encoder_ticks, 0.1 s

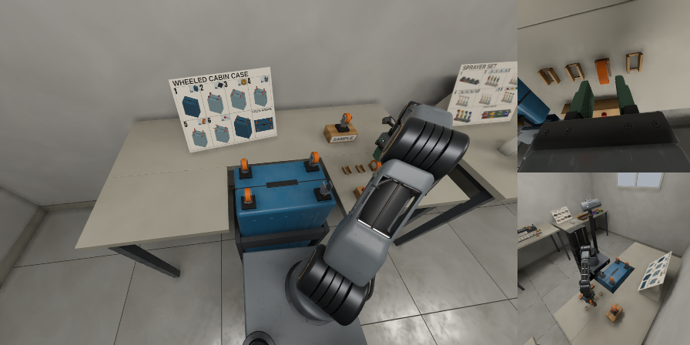R joints 43 40 74 0 66 -45, 465 -374 77, 1 0 -100, 4 -100 0, 37. Torso joints 389. Base. Head -5 52. Camera 15 160 609, 61 -6 -79, -9 -100 0
2535,2505,2887,2053,2799,1532,37,389,0,0,2048,1988,2640

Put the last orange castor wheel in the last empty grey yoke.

2535,2516,2897,2053,2779,1532,37,389,0,0,2048,1987,2640
